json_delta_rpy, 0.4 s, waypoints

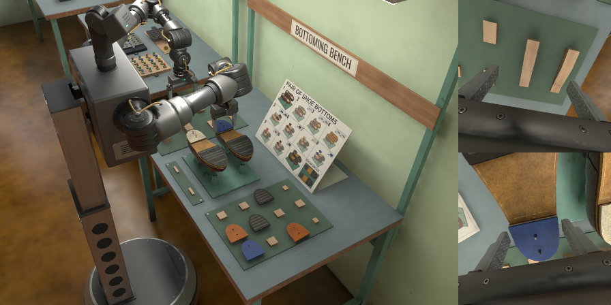R 499 49 145, 0 0 -100, -100 -4 0, 82. L 401 268 191, 0 0 -100, -100 -4 0, 108. Base. Camera -173 -1308 1315, 34 67 -66, 89 -46 0

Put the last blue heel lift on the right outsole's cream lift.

{"right": {"position": {"x": -2.4, "y": -47.4, "z": 46.1}, "rotation": {"roll": 0.0, "pitch": 0.1, "yaw": 0.0}}, "left": {"position": {"x": -0.1, "y": -0.1, "z": 0.2}}}
